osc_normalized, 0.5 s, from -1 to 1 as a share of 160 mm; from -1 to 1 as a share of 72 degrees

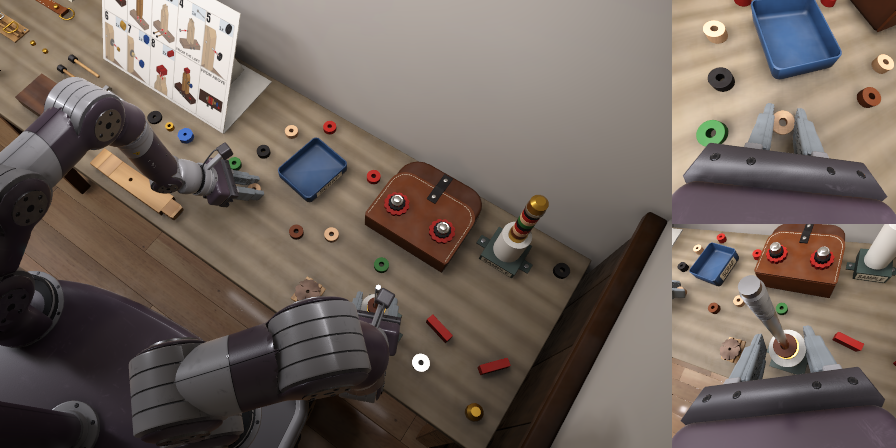R 352 -319 139, 68 18 -72, 26 -97 1, 53. L 511 58 19, 49 -49 -72, -71 -71 -1, 29. Base. Camera 99 -408 1104, 35 22 -91, 45 -89 -4

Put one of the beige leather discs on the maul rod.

[-0.290, -0.178, 0.117, -0.001, 0.001, -0.022, -0.13, -0.058, -0.133, 0.383, 0.000, 0.000, -0.040, 1.00, 0.000, 0.000, 0.000]
